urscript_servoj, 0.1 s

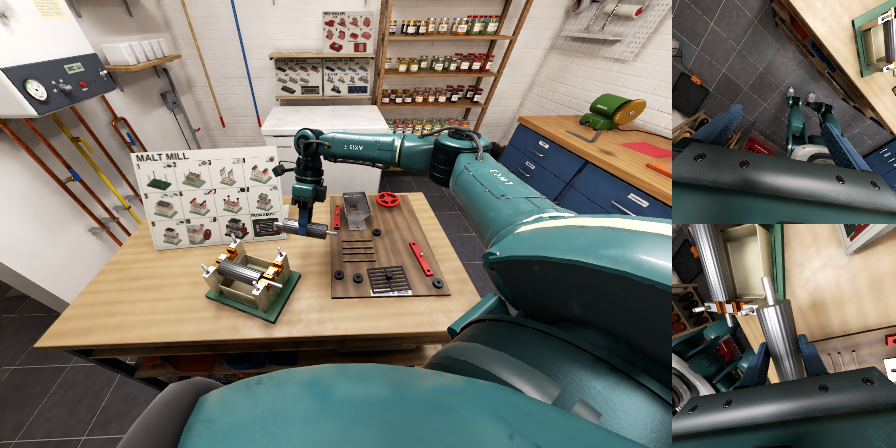R joints 84 41 -90 76 -72 87 -15, 504 -200 154, -23 28 -93, 72 -60 -36, 40. L joints 128 70 -93 127 121 -107 62, 299 271 367, 0 0 -100, 0 -100 0, 110. Torso joints 487. Base. Head -32 43. Camera 101 -44 560, 62 -39 -68, -53 -85 0
servoj([1.4625, 0.7091, -1.5665, 1.3263, -1.2598, 1.5165, -0.2688]) # right
rq_move(163) # right
servoj([2.2274, 1.2194, -1.6220, 2.2230, 2.1109, -1.8734, 1.0829]) # left
rq_move(0) # left
set_torso([0.487])
set_base([0.000, 0.000, 0.0000])
set_head([-0.5559, 0.7486])

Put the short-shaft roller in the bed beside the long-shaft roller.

servoj([1.4699, 0.5641, -1.5225, 1.1840, -1.1253, 1.5710, -0.1868]) # right
rq_move(186) # right
servoj([2.2318, 1.2208, -1.6190, 2.2228, 2.1163, -1.8773, 1.0838]) # left
set_torso([0.485])
set_base([0.000, 0.000, 0.0001])
set_head([-0.5531, 0.7483])
